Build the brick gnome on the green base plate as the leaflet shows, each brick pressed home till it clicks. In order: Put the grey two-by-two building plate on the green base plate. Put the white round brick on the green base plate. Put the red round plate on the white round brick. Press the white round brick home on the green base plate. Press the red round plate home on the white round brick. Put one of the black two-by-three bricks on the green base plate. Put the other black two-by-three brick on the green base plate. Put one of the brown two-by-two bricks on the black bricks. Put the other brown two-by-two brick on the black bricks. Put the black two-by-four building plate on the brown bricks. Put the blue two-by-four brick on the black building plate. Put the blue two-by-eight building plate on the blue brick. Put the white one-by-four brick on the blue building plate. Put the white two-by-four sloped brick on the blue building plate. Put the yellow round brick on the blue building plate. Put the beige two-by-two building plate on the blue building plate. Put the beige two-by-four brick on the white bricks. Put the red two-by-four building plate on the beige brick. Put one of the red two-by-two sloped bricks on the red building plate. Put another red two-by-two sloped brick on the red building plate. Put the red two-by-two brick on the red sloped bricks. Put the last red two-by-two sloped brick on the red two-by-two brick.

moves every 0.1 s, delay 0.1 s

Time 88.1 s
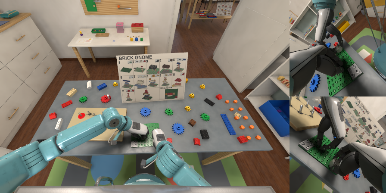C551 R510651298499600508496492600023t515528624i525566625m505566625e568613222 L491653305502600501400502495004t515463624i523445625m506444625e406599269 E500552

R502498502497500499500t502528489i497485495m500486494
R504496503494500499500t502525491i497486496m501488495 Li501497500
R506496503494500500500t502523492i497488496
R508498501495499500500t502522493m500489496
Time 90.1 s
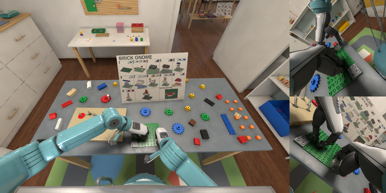C551 R514652298500600500498500600024t515527624i524566625m506566625e569613225 L491653305502600501400502495005t515463624i524443625m506443625e406599269 E500552

R500502501
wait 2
R500504500t503527491i497487496m500488495 Lt501502501
R501507500t504533488i497484495m500485494
R501509500t504533487 Lm500496502
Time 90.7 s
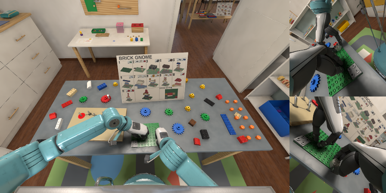C551 R514652298500600501498499600024t515527624i523565625m506566625e569613225 L491653305502600501400502495004t515463625i524443625m506443625e406599269 E500552

R502511499
R502510499m499485494 Lt501503501
R502512499
R502513499 Li499501500m501497502
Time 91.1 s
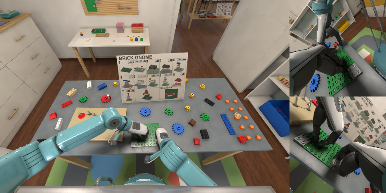C551 R514653299499600501498499600023t515527624i524565625m506565625e570613224 L491653305502600501400502495004t515462625i524443626m506442625e406599269 E500552

R502513499
R502514498 Lm501498502
hold
Lt501504500i500502499m500498502
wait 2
R501506500t502517495i499492498m500492497 L498505499499500501500
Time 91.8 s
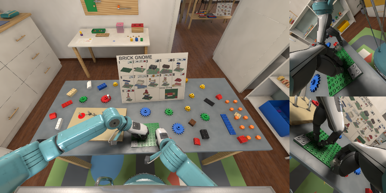C551 R514654299499600502498498600023t515527624i524565625m506565624e570613224 L491653305502600501400502495005t515464624i524444625m507444625e406599269 E500552

R501501500499500500500t499500500i500499500m500499500 L499497500500500501500
R500500501t500499500i500501500m500501500 L499486500t500501501
R500500500t500499500i500502500m500502500 L500474500t499498500m500499501
Rt500499500i500502500m500502500 L501460500500499500500t499497500i500499501m500502499
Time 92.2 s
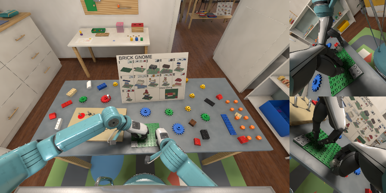C551 R514653298499600501498499600027t515524624i524566625m506566625e570613223 L491649305501600502400501495008t516466625i524445625m507441627e405599268 E500552

R500498500t500499500i500503500m500502500 L500449500500497500500t500501499i500496500m500499498
R500489500t500495500i500506500m500506500 L500441500500494500500t500507500i500491500m500493498
R502479500t500496500 L500438500500493501500t500513500i500486500m500487499
R509472502 L500437500499492501500t500515500i500485500m500486500
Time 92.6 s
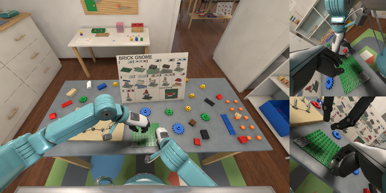C551 R515650298499600501498499600035t515521624i524571625m506571625e569613224 L491627305501600502401501489015t515468624i524438625m507438625e403595273 E500552

R517470503t501500500 L501437500499492500500
R523475504 L501438500499491500500
R524482504 L500438500500490500500t500502500
R516490503 L500437500500490500500
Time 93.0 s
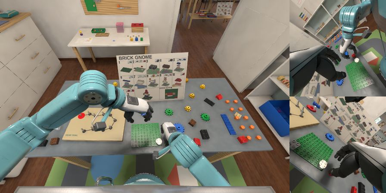C551 R522639299499600501498499600038t515520624i524573625m506573625e573612225 L491600305500600502403501477039t515480624i524426625m507426625e405588283 E500552

L498438500499490500500
L489440500499489500500e506462527
L477446499499488501500e487454520
L460461498500488501500e461456502
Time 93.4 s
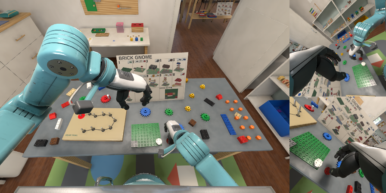C551 R525637300499600501498499600038t515520624i524573625m506573625e575612225 L487574305500600502408501461040t515481624i524426625m507426625e410575295 E500552

L447477498500488500500e447471482
L439490498499487500500
L437498497499487500500
L436501497499487500500
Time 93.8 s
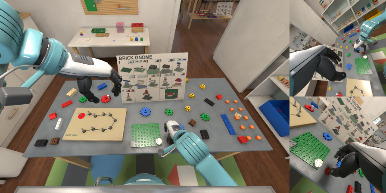C551 R525637300499600501498499600038t515520624i524573625m506573625e575612225 L465565304500600502417501445040t515481624i524426625m507426625e391562290 E500552

L437502498499487501500
L443501498499488501500e461491440
L450501498500490501500e471491443
L453501499500490501500e482499452
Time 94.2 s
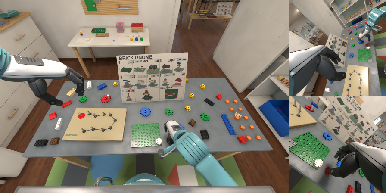C551 R525637300499600501498499600038t515520624i524573625m506573625e575612225 L440565303500600501428501431040t515481624i524426625m507426625e370558265 E500552

L454500499500490501500e494516466
L454501499499490500500e503527477
L450501498499490500500e505527478
L443501497499488501500e502517472
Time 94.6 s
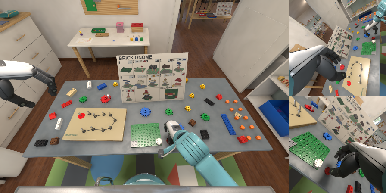C551 R525637300499600501498499600038t515520624i524573625m506573625e575612225 L420565303500600501438501421040t515481624i524426625m507426625e365564249 E500552

L437501497499487501500e500509469
L435501498499486501500e499504471
L435501498500486501500e499500474
L436502498500487501500e498496475
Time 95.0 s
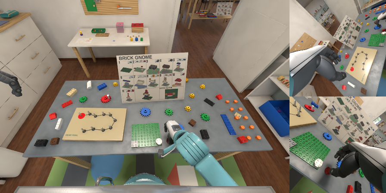C551 R525637300499600501498499600038t515520624i524573625m506573625e575612225 L394565302500600500454500411040t515481624i524426625m507426625e366569237 E500552

L439511497499488501500e501501480
L444524498499488501500e506512485
L457540499500488501500e513524485
L475555499500488501500
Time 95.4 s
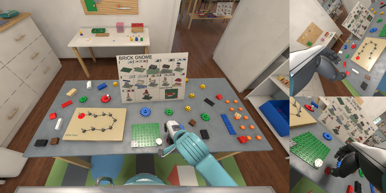C551 R525637300499600501498499600038t515520624i524573625m506573625e575612225 L370572302500600500470500405040t515481624i524426625m507426625e366570229 E500552

L489563499499488501500
L497566500499489500500
L500565501500491500500
L501565500500492500500
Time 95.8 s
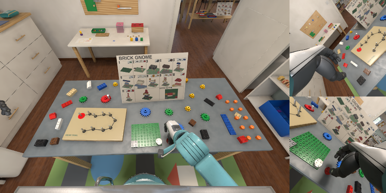C551 R525637300499600501498499600038t515520624i524573625m506573625e575612225 L365597301500600499486499401040t515481624i524426625m507426625e375583221 E500552

L501563499500492500500
L501559500500493500500
L501551500500494501500
L501539500501496501500
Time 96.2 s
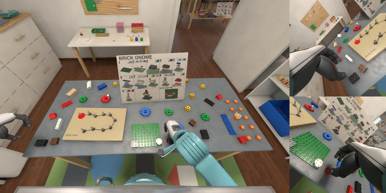C551 R525637300499600501498499600038t515520624i524573625m506573625e575612225 L366623301500600499496499400040t515481624i524426625m507426625e386594215 E500552

L500524500
L500510500500499500500
hold
hold
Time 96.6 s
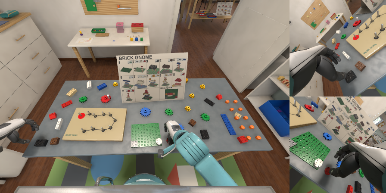C551 R525637300499600501498499600038t515520624i524573625m506573625e575612225 L366632301500600499499499400040t515481624i524426625m507426625e391597214 E500552

hold
hold
hold
R500500499
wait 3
Rt500499500i500502500m500499500
Rt499492501i498510502m499491496
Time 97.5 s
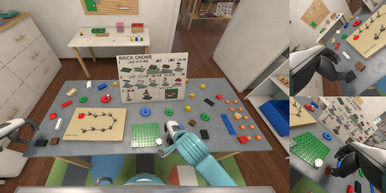C551 R525637299499600501498499600038t515520624i524573625m506573625e575612225 L366632301500600499499499400040t515481624i524426625m507426625e391597214 E500552

Rt500481502i496518502m499476479
Rt500476500i493525499m500474463
Rt500476497i494522496m500483460
Rt500485497i495513497m501494473
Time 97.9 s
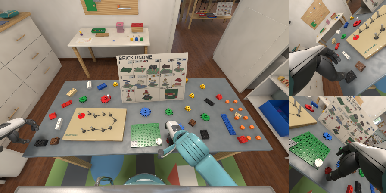C551 R525637299499600501498499600057t515499626i519597626m505547594e575612225 L366632301500600499499499400040t515481624i524426625m507426625e391597214 E500552

Rm501499489
Rm501499495
hold
R501500500t500501501i500494502m500500498
R502506501500499500500t500507502i500488502e507498501
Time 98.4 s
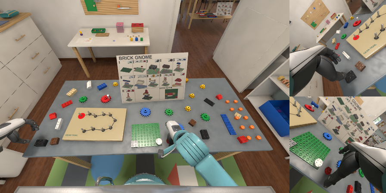C551 R525637299499600501498499600071t515488623i515605624m507543575e575612225 L366632301500600499499499400040t515481624i524426625m507426625e391597214 E500552

R504514501500498500500t500512501i500485500e511497500
R507523501499496499500t500513501i500489496
R509529501499495499500t500509499i500491489
R508526502499495500500t501506497i501489484
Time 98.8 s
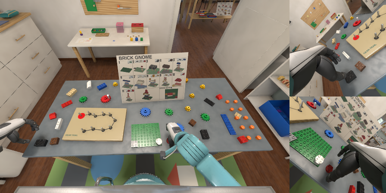C551 R527644300500600500494500600050t515501625i515588623m506544574e579610225 L366631301500600499499499400040t515481624i524426625m507426625e391597214 E500552

R506521501499496500500t500507491i501490487
R504512501t500511483i500497493
Rt500509485i500498498
Rt500504496
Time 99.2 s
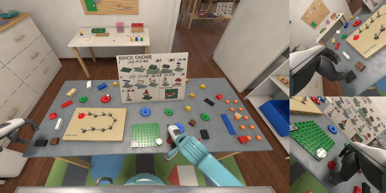C551 R529651300500600499489501599032t516513612i516577608m506544574e583609224 L366631301500600499499499400040t515481624i524426625m507426625e391597214 E500552

Rt500502502i501494498m500500499
R500501500t500503498i500499500m500500501
R500508500500501500500t500503497i500498499m500500499
R501517500501503500500t500505497i500496499m500500497
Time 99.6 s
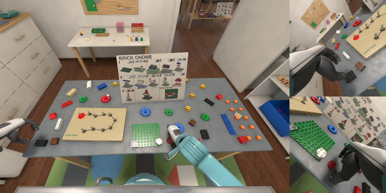C551 R529652300500600499490501599026t516517609i516574607m506544574e583609224 L366631301500600499499499400040t515481624i524426625m507426625e391597214 E500552

R501521500501503500500t501500498i500502500m499500500
R501521500500502500500m500500502
R500514500m500500502
Ri500501501
